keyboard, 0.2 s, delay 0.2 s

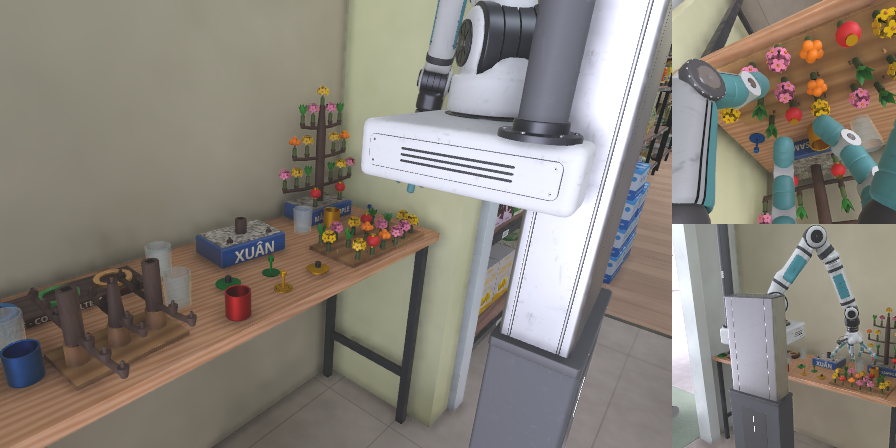R 214 280 1139, -10 99 12, -87 -15 47, 47, tips 0 -31 147, 113 -37 129, 19 26 147, -19 26 147, -113 -37 129. Base. Camera 500, 2 34 94, 100 -5 0

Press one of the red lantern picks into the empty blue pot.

> a25 f32 s10 k2 e6 l1 x8 thumb 0 -1 1 index 0 0 -1 middle -1 0 1 ring 1 0 1 little 0 0 -1
